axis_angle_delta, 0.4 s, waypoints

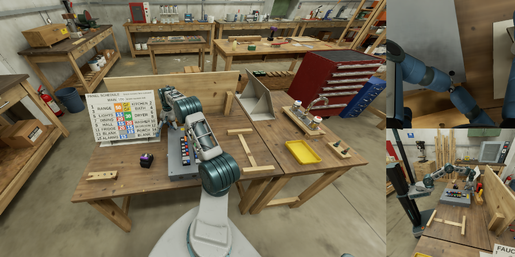R 676 -210 81, 0 0 -100, 100 7 0, 6, tips 0 -13 127, 103 0 153, 0 13 127, -102 0 154. Base. Head -38 43. Camera 6 112 754, 58 -45 -68, -61 -79 0

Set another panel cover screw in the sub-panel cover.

position: 0.0 0.1 -1.4; gripper: 0.0; thumb: 0.0 0.1 -0.1; index: 0.0 0.0 0.0; middle: 0.0 -0.3 -0.2; ring: 0.0 0.0 0.0
base: 0.0 0.0 0.0
